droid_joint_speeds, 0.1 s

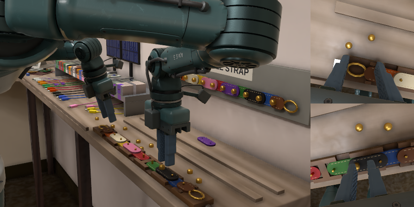R joints 83 39 -106 118 -105 74 -98, 361 -122 39, 1 1 -100, 1 -100 -1, 18. L joints 34 59 -54 130 47 -88 61, 373 231 42, 26 0 -96, 1 -100 0, 43. Torso joints 457. Base. Camera -30 -771 359, 47 84 -25, 87 -49 0

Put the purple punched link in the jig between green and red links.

[0.00, -0.42, 0.07, -0.43, -0.23, -0.02, 0.13, 0.48, 0.03, 0.50, 0.25, -0.67, 0.95, 0.16, -0.95, 0.76, 0.001, 0.000, 0.000, 0.00]
